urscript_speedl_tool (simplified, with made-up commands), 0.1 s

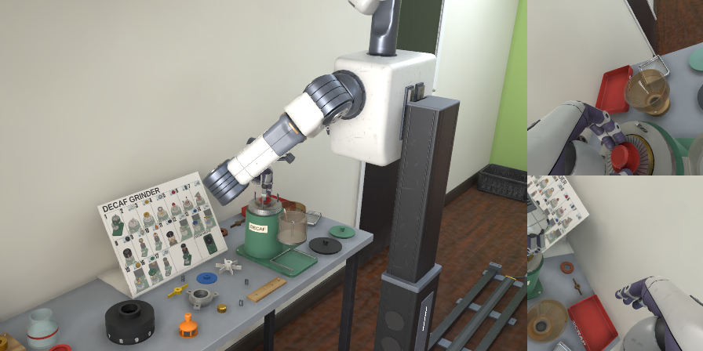R 200 566 1971, 0 100 0, -99 0 16, 96, tips 15 -12 123, 21 106 124, 4 106 125, -13 107 122, -28 104 102. L 27 740 1758, 0 100 -1, -13 -1 -99, 31, tips 15 -23 124, 24 -69 126, 6 -70 125, -10 -40 66, -21 -39 60. Base. Camera 961, 1 36 93, 100 -3 0

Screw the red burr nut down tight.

right: speedl(in_tool([0.000, 0.000, 0.000, 0.00, 0.00, 0.00]), a=5)
right: rq_move(0)
right: set_thumb([0.000, 0.000, 0.000])
right: set_index([0.000, 0.000, 0.000])
right: set_middle([0.000, 0.000, 0.000])
right: set_ring([0.000, 0.000, 0.000])
right: set_little([0.000, 0.000, 0.000])
left: speedl(in_tool([0.000, 0.000, 0.000, -0.01, 0.01, -2.15]), a=5)
left: rq_move(172)
left: set_thumb([0.000, 0.000, 0.000])
left: set_index([0.000, 0.000, 0.000])
left: set_middle([0.000, 0.000, 0.000])
left: set_ring([0.000, 0.000, 0.000])
left: set_little([0.000, 0.000, 0.000])
set_base([0.000, 0.000, 0.00])
